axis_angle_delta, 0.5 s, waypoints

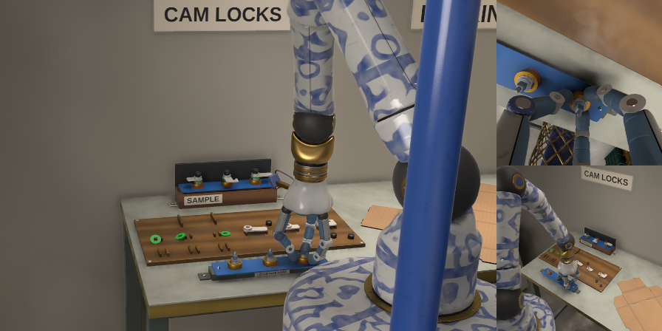R 391 -59 21, -1 2 -100, -40 -92 -2, 20, tips 0 -17 146, 17 5 145, -13 13 145. Base. Camera -553 733 621, 77 -54 -33, -56 -83 3

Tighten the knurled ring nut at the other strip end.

position: 0.0 0.1 0.0; rotation: 0.00 0.02 -1.00 21.5; gripper: 0.4; thumb: 0.0 1.8 -1.0; index: -2.8 -0.5 -1.5; middle: 1.8 -2.2 -1.5
base: 0.0 0.0 0.0
